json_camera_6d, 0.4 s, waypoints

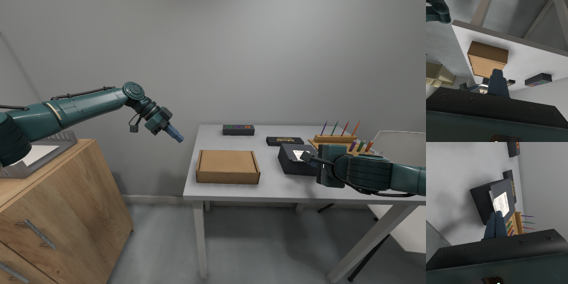R 329 65 520, 8 2 100, 7 -100 1, 0. L -122 -13 574, 65 66 39, 1 -52 86, 0. Base. Camera 418, 0 -85 -52
{"right": {"position": [0.329, 0.065, 0.520], "rotation": [-0.994, -0.067, 0.086, 0.068, -0.998, 0.012], "gripper": 0.000}, "left": {"position": [-0.122, -0.013, 0.574], "rotation": [-0.763, 0.550, 0.341, 0.009, -0.518, 0.856], "gripper": 0.000}, "base": [0.000, 0.000, 0.000]}

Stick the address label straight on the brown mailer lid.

{"right": {"position": [0.321, 0.046, 0.473], "rotation": [-0.993, -0.076, 0.086, 0.078, -0.997, 0.019], "gripper": 0.000}, "left": {"position": [-0.122, -0.013, 0.573], "rotation": [-0.763, 0.549, 0.341, 0.009, -0.518, 0.856], "gripper": 0.000}, "base": [0.000, 0.000, 0.000]}
